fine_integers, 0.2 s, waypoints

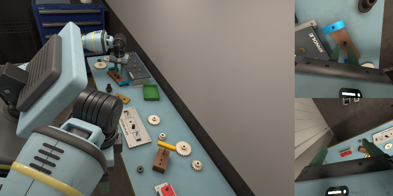R 377 -210 309, 0 0 -100, 0 100 0, 110. L 481 544 72, 0 0 -100, -95 31 0, 25. Base. Camera 390 -459 777, 22 71 -67, 98 -19 11
37745,-21042,30869,13,31411,-4,11000,48092,54383,7162,18465,-25362,-16,2457,0,0,0

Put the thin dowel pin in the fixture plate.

37746,-21043,30865,14,31411,-6,11000,47754,54511,5862,18470,-25363,-16,2457,-6,12,0
